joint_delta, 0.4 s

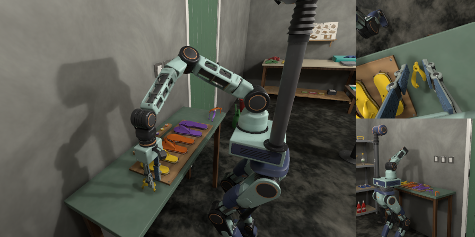R joints -15 57 60 95 -54 63 -86, 336 426 66, -1 -1 -100, 4 100 -1, 34. Torso joints 346. Base. Camera -40 858 612, 44 -78 -44, -88 -47 -6

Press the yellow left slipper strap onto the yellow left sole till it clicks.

R502510500503487494509500 B500500500
